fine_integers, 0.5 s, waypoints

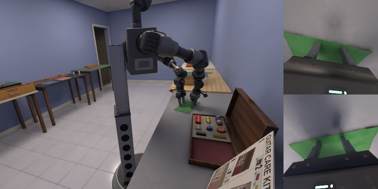R 506 10 16, -10 11 -99, -76 -65 0, 64. L 438 90 16, 10 -12 -99, 77 64 0, 64. Base. Camera -142 -1065 546, 17 93 -32, 98 -20 -6
50648,1044,1553,-27872,12936,2092,6375,43822,9015,1575,12753,27158,-959,6375,0,0,0

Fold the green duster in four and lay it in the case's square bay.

50741,998,1157,-27854,12928,2035,5374,43980,9084,1295,12640,27187,-956,5378,-1,0,1
